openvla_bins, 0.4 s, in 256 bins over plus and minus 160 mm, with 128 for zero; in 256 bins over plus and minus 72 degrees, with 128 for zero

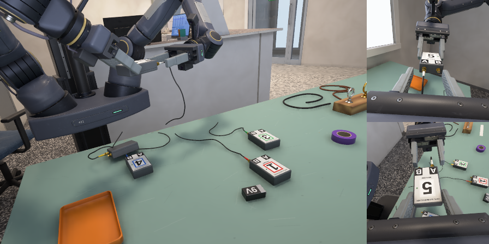R -132 -128 533, 55 34 76, 75 20 -63, 54. L -60 -158 596, -65 42 -63, -75 -21 63, 57. Camera 362, -9 -91 -40

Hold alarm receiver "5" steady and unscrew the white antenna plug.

128 128 128 128 128 128 104 133 130 124 124 127 132 32
